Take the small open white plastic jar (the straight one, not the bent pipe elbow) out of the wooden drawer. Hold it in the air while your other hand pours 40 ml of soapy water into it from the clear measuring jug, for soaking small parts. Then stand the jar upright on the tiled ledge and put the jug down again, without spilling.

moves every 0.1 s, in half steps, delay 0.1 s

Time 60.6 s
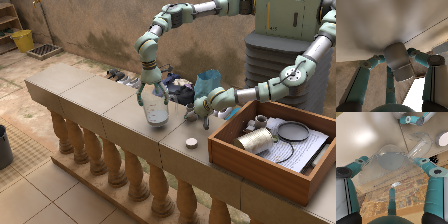C533 R467673543501600499489499401109t500437647i551531647m445533647e495605609 L508702553458564564418503443058t500561647i516482651m481483650e602650513

Rt502520500 Lt500511499i504502499m493498499
Rt502520500 Lt500504501i505503498m492500498
Rt502520500 Lt500501502i506503499m493501498
Rt502520500 Lt500502501i504502498
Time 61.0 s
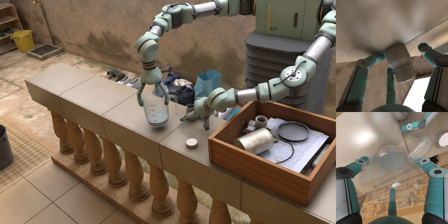C533 R467673543501600499489499401109t500437647i551531647m445533647e495604609 L508702553458564564418503443070t500571646i520484649m474482648e602650512

Rt502520500 Lt500504500i501502498
Rt502520500 Lt500505500m498500499
Rt502520500
Rt502520500
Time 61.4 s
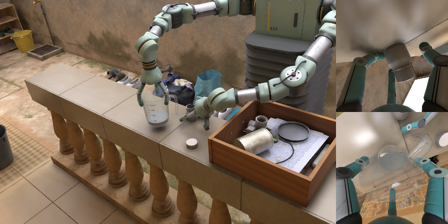C533 R467673543501600499489499401109t500437647i551531647m445533647e495604609 L508702552458564564418503443075t500575646i523486647m470482647e602650512

Rt502520500
Rt502520500i466482494
Rt502520500
R504500502t502520500 L507492504
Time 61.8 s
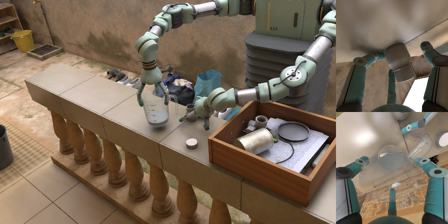C533 R467673543501600499489499401109t500437647i551531647m445533647e495604609 L508702552458564564418503443076t500576647i522486647m469482647e602650512

R505512503502502501500t502520500 L514488508
R506522501t502520500 L524478502
R506528501t502520500 L533468486
R504524500t502520500 L539452466
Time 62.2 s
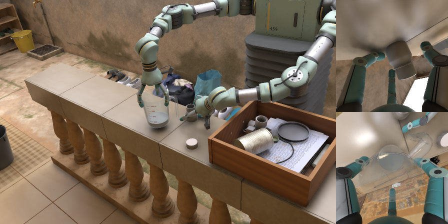C533 R467676543501600499489500401109t500437647i551531647m445533647e495606608 L510700553458564564418503443076t500576647i522486647m469482647e605650509

R504518502t502520500 L543434450
R504512502t502520500 L543416446
R504510502499500502500t502520500 L539400449
Rt502520500 L531402460
